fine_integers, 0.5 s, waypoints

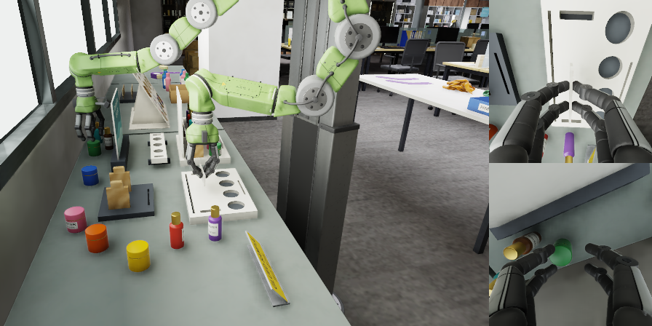R 564 -474 88, 0 0 -100, 59 81 0, 45, tips 18 -31 147, 18 30 147, -18 30 147, -18 -30 147. L 325 9 88, 4 4 -100, -96 27 -2, 0, tips 18 8 146, 18 -8 146, -18 -8 146, -18 8 147. Base. Camera 708 912 536, -46 -79 -39, -87 49 3
56426,-47430,8820,-9655,-29850,-35,4518,1842,-3073,14650,1842,3045,14653,-1842,3047,14653,-1842,-3046,14653,32520,898,8807,-18643,24571,190,0,1843,808,14606,1842,-790,14615,-1842,-790,14632,-1842,810,14655,0,0,0

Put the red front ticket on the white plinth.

56401,-47429,8832,-9656,-29856,-11,4564,1842,-3074,14707,1842,3041,14688,-1842,3040,14688,-1842,-3040,14688,22452,3925,7309,-18453,24364,486,0,1842,397,14422,1842,-107,14353,-1842,-157,14353,-1842,153,14344,11,0,1
